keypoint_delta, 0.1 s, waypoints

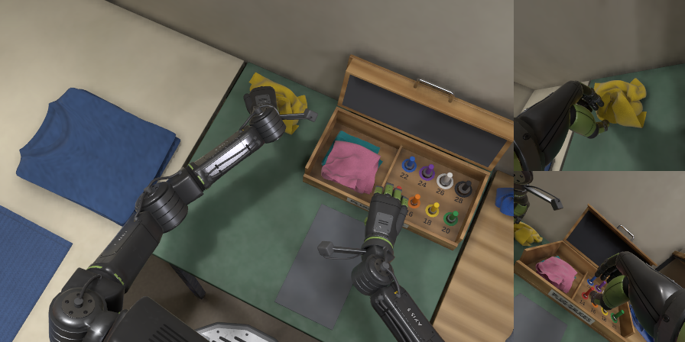R 210 1368 423, 14 88 46, 25 -48 84, 31, tips 15 24 124, 21 70 125, 4 70 125, -13 70 122, -27 73 110. L -36 1476 705, -2 100 7, 14 7 -99, 29, tips 15 -25 124, 21 -69 125, 4 -68 125, -12 -70 122, -28 -71 109. Base. Camera 2371, -4 94 35, 100 4 0

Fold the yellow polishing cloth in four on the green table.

R500500500501498504499502496t500500500m500500500r500500500l500500500 L501519514502499488501504488t500500500i500501500m500500500r500500500l500500500 B500500500
